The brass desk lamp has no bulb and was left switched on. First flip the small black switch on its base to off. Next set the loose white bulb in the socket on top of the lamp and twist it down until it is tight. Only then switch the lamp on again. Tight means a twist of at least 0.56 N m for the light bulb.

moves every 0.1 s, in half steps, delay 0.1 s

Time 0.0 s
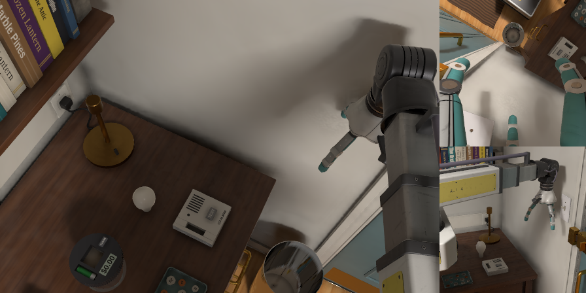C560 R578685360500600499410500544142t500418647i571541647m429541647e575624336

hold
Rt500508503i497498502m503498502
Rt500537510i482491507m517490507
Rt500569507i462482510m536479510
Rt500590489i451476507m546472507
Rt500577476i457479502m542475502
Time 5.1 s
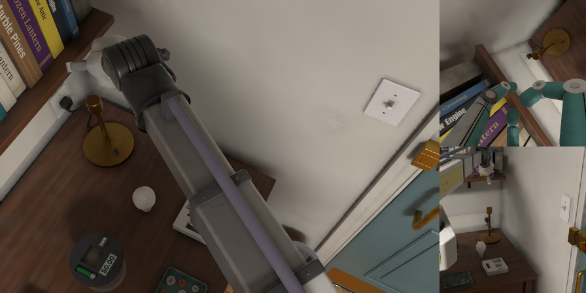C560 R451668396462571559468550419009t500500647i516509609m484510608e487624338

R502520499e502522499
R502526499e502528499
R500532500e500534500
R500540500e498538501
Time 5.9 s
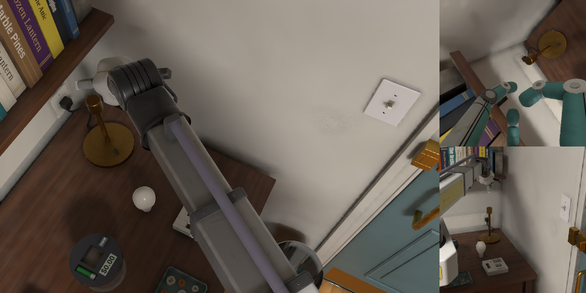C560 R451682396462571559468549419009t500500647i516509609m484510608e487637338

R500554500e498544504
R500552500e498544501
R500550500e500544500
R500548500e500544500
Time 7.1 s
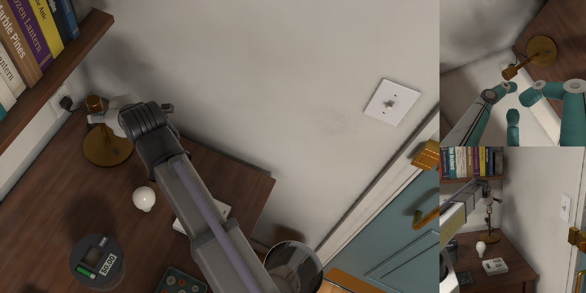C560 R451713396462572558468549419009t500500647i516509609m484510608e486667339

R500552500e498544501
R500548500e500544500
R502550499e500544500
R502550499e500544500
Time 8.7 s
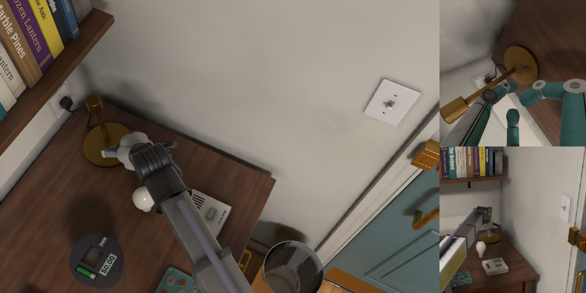C560 R451753396462572558468549419009t500500647i516509609m484510608e486707339

R502550499e500544500
R500546500e500544500
R500540500e502544496
R500532500e502538496
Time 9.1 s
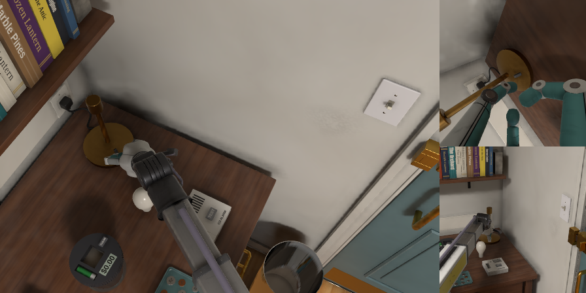C560 R451763396462571559468550419009t500500647i516509609m484510608e487720338

R500524500e502526499
R500514500e500516500
R500508500e500508500
hold
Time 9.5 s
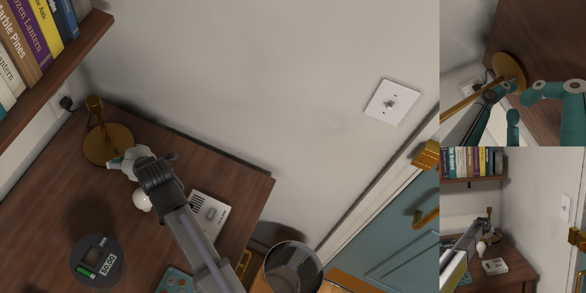C560 R451767396462571559468550420009t500500647i516509609m484510608e487724338

hold
hold
R480502516
R456504532499500498500
R443508544495500496500
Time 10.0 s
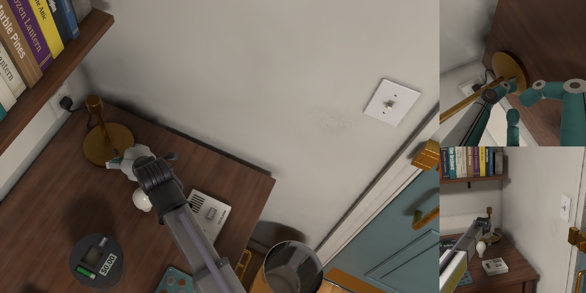C560 R448767398462571559468550420009t500500647i516509609m484510608e482724342

R444510545492500496500
R456516542490500492500
R470522535487500492500
R485526520483500490500
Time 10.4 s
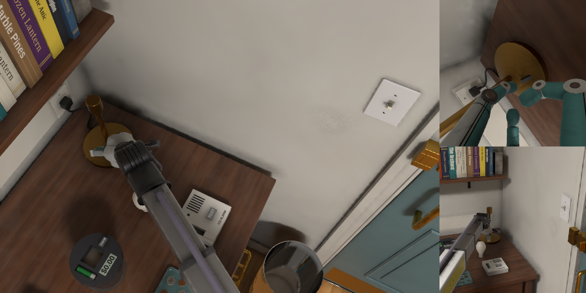C560 R437771407465576554470546416009t500500647i516509609m484510608e470724354

R495528506479500487500
R504518492487500492500
R513506484
R519500478
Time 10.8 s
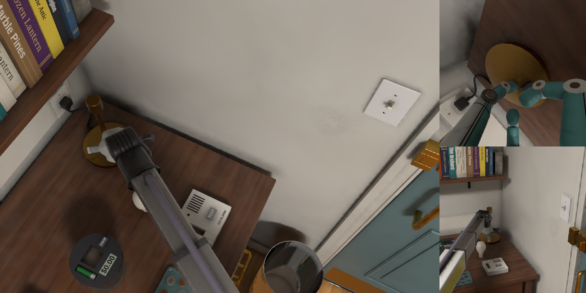C560 R436775408471584546473539412009t500500647i516509609m484510608e467724359

R518498480501500502500
R514486485510500508500
R509470492521500513500t500502499
R518460488526500516500
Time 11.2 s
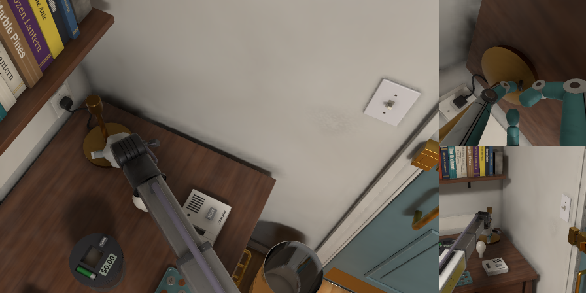C560 R440773404468580550472542414009t500500647i516509609m484510608e473724351

R531456479527500518500
R547454470526500516500
R556456465525500515500
R547466470518500512500
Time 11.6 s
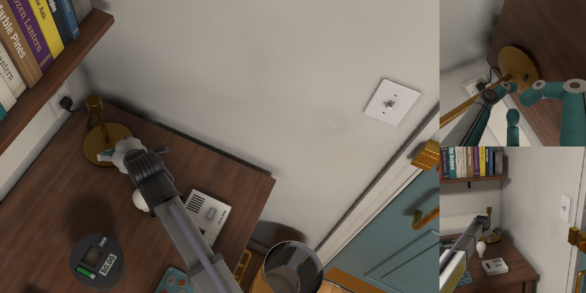C560 R447763400459565564466554423009t500500647i516509609m484510608e487724337

R534478479512500507500
R516490492507500503500
R505496497
hold
